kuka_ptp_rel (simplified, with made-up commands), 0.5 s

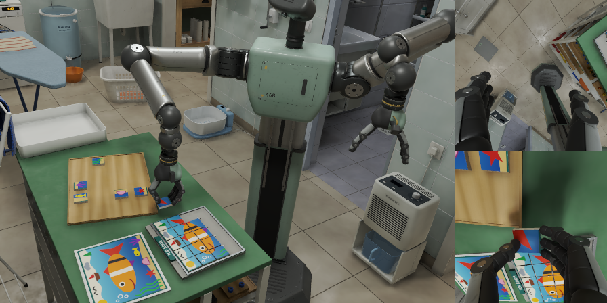R joints 106 61 -125 115 -67 -6 15, 464 -349 70, 8 -4 -100, -59 81 -8, 32, tips 0 -27 145, 23 23 146, 0 23 146, -23 23 146. L joints -20 139 37 113 -75 44 -126, 453 304 380, 0 0 -100, 0 -100 0, 126, tips 0 76 145, 23 -74 147, 0 -74 147, -23 -74 147. Torso joints 817. Base. Camera 1637 46 1003, -85 -14 -51, -20 98 7

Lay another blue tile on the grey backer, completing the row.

R: PTP_REL {A1 -4.40, A2 -2.48, A3 4.23, A4 -1.74, A5 2.87, A6 4.48, A7 -51.60}
R: GRIP(17.6)
L: PTP_REL {A1 -0.53, A2 -0.48, A3 -0.03, A4 0.64, A5 0.55, A6 -0.86, A7 0.64}
SET_torso({t1 6.5})
